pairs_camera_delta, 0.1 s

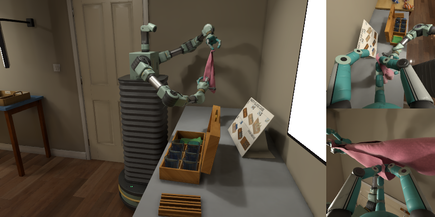R 347 -241 1780, 36 -71 60, -26 54 80, 17, tips 0 -4 144, 8 7 145, -29 17 147. L 389 -458 1712, 4 84 -54, -90 -21 -39, 20, tips 0 5 144, 33 -19 147, -7 -8 145. Base. Camera 670, -1 -96 -29

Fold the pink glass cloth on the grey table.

R: grip=-15 thumb thumb_x=+0 thumb_y=+7 thumb_z=-4 index index_x=-9 index_y=-8 index_z=-6 middle middle_x=+0 middle_y=+0 middle_z=+0 | L: position x=+0 y=+0 z=+0 grip=-15 thumb thumb_x=+0 thumb_y=-7 thumb_z=-4 index index_x=-1 index_y=+1 index_z=+0 middle middle_x=+9 middle_y=+10 middle_z=-6 | base forward=+0 left=+0 turn_left=+0.0
